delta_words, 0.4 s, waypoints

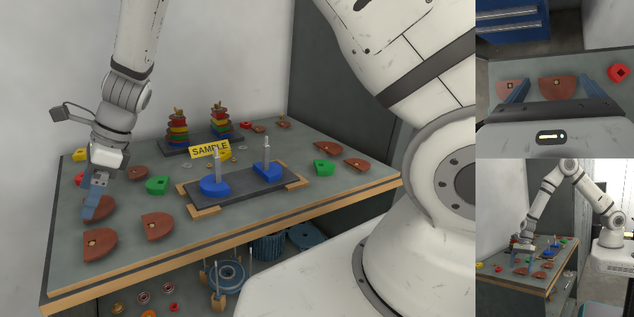R -299 318 459, -44 87 -23, -44 1 90, 101. Base. Camera 372, -1 46 89, 100 1 0

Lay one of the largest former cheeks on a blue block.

R left 2 down 26 away 3 tipaway 0 B500500500
